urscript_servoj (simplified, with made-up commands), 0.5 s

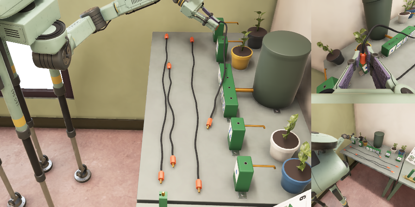R joints -98 80 65 90 73 56 42, 736 419 167, 88 -19 -43, -31 -92 -22, 16. Torso joints 559. Base. Camera 939 -894 905, -25 70 -67, 95 33 -1
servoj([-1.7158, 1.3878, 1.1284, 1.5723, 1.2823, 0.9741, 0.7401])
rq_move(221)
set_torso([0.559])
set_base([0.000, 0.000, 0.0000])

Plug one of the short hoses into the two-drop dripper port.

servoj([-1.7669, 1.2332, 1.1834, 1.7319, 1.4778, 0.5975, 0.4300])
rq_move(254)
